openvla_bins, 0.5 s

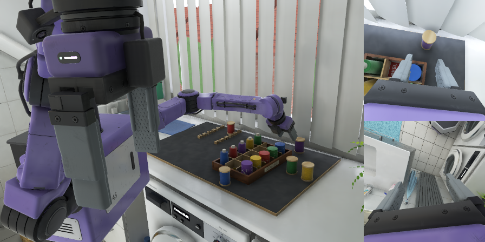R -56 40 285, 7 94 33, 32 -34 89, 94. L 446 60 1246, 54 56 63, 64 21 -73, 53. Base. Camera 622, -7 -94 -33

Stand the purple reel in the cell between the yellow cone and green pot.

128 128 128 128 128 128 255 168 115 154 133 123 119 145 128 128 128
